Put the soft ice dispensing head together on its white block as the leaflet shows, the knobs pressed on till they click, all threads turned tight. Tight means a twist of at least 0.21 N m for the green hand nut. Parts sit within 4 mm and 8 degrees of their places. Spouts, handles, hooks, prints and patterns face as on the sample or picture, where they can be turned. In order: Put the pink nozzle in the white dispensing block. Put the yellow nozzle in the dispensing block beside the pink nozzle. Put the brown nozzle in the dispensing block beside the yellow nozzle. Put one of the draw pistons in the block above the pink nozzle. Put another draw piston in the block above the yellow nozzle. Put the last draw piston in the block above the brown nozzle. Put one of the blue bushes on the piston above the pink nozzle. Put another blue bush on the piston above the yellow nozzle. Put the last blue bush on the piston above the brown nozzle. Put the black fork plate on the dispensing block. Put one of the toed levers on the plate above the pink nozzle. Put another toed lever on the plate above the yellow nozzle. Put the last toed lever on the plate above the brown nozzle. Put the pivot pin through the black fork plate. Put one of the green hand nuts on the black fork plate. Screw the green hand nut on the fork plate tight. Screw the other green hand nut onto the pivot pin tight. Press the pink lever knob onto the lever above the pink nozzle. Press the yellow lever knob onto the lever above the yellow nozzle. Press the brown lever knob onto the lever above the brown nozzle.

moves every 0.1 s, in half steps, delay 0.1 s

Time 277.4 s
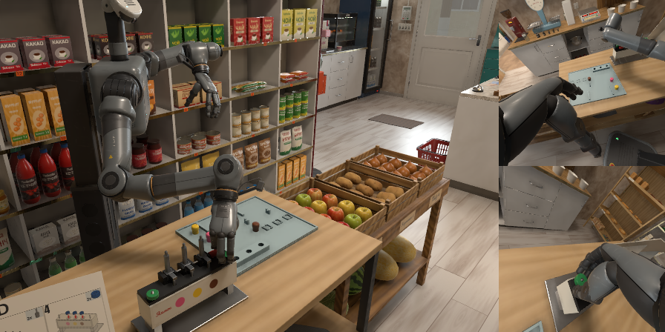C523 R486654463499600499506499400025t516527623i525567624m506568625r487540559e396624507 L453597614467593482420482557096t517513622i529394623m506393625r482393621e430559724

R500498500500386500500t501505499i500498500m500497499e406454471
R500498502500394498500t502514497i499494499m500494498r500501504
R500496500500434498500t502522493i499490497m500491496r500500497
R502496498500482498500t502522492i499490497m500490496r500500497
R502498498500540498500i499490497r500500497
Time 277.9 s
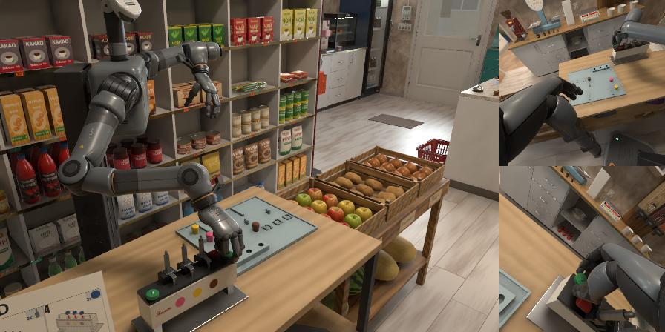C523 R486654463499600499576500435019t518530623i525566624m506565624r487540563e381615501 L453597614467593482420482557096t517513622i529394623m506393625r482393621e430559724

R502498498500586498500t501521493r500500497
R502498498500608500500e579544525
R502498498498614500500r500500497
R502498498498614500500
R502498500498606500500t502517495i499493498m500493497
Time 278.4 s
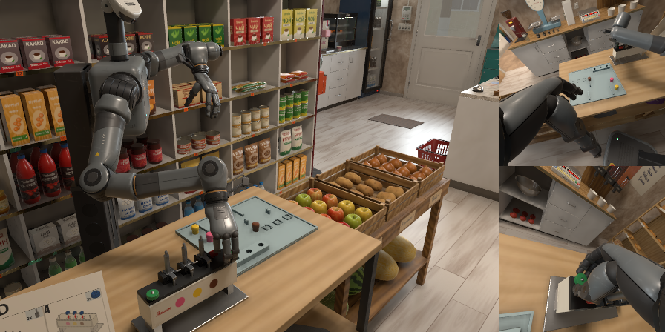C523 R487654463500600499493499400019t516530623i525565624m506565624r487540559e402626509 L453597614467593482420482557096t517513622i529394623m506393625r482393621e430559724

R500496500498566502500t501506499i500498500m500497500r500500501e570504517
R500498502500516502500t500499500i500501500m500501500
R498498500500458500500i500501500
R498498500500414500500t500498500i500502500m500501500
R498498502500394500500m500501500e392472468
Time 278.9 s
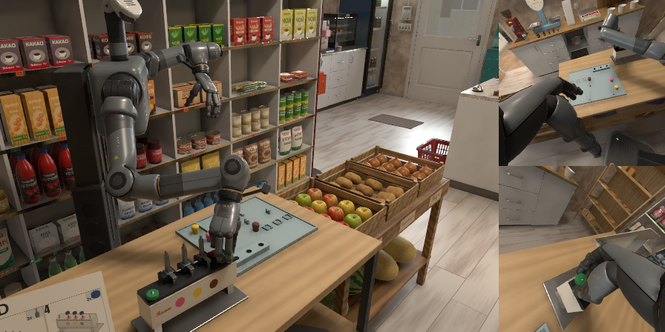C523 R487654463499600498486498401023t516528623i525567624m506567624r487540559e401625508 L453597614467593482420482557096t517513622i529394623m506393625r482393621e430559724

R498498502502388500500i500498500r500500507
R500500500502386500500t501504500i500499500m500498500
R500498500500394498500t502513497i500495499m500494498r500500503
R500498500501434496500t502521494i499491498m500490497r500500497e457464480
R500498498500486498500t501522492i499490497m500490496r500500497
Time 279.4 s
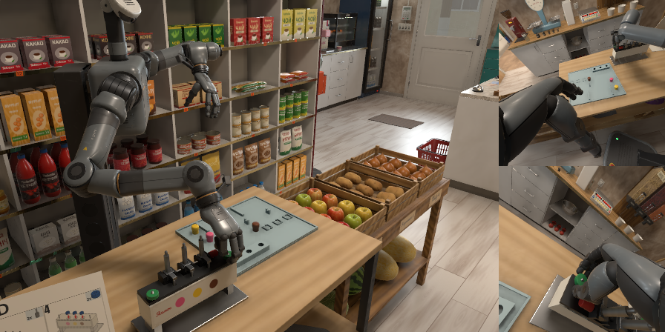C523 R486654463499600499576500435020t518530623i525566624m506566624r487540564e381615501 L453597614467593482420482557096t517513622i529394623m506393625r482393621e430559724

R502498498500542498500t501522493i499490497m500489496r500500497
R502498498500586500500r500500497
R502498498500608500500
R502500498498614500500r500500497
R500498498498614500500e611530528
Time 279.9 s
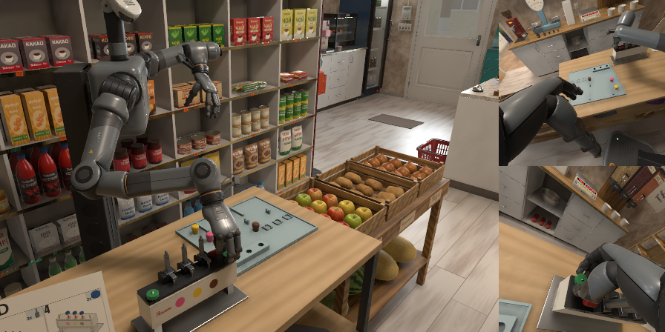C523 R487654463500600499524500403019t517530623i525565624m506566624r487540560e396624507 L453597614467593482420482557096t517513622i529394623m506393625r482393621e430559724

R500498500498606500500t502516495i499493498m500492497
R500498500500566502500t501506498i500498499m500497499r500500501
R498498502500516502500t500499500i500501500m500501500
R496498499500458500500t500499500i500501500m500501500
R496498499500414500500t500498500i500502500m500501500e408482469
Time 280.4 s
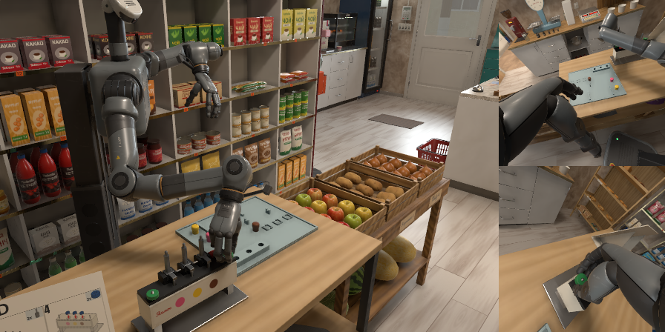C523 R487654463499600499470498405022t517529623i525567624m506567624r487540559e407626510 L454597614467593482420482557096t517513622i529394623m506393625r482393621e430559724

R498498502500392500500t500498500i500502500m500502500
R498500502500386500500t500500501i500499500m500497500r500500507
R500500500502388500500t500505499i500499500m500498499e408454471
R500498500500396498500t501513497i500495499m500494498r500500503
R502498500501434496500t502522493i499491498m500491497r500500497
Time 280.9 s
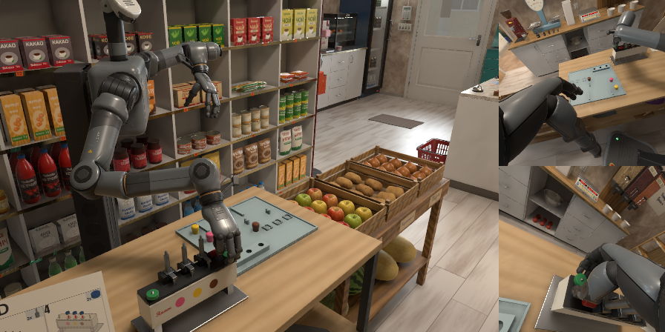C523 R486654463499600499569500428021t517528623i525566624m506566624r487540566e382616502 L453597614467593482420482557096t517513622i529394623m506393625r482393621e430559724

R500496500500474498500t502522493i499491498m500491497r500500497
R502496498t501522493i499491498m500490497r500500497
Ri499490497m500490496r500500497
R502498498500508498500
R502498500500546498500r500500497
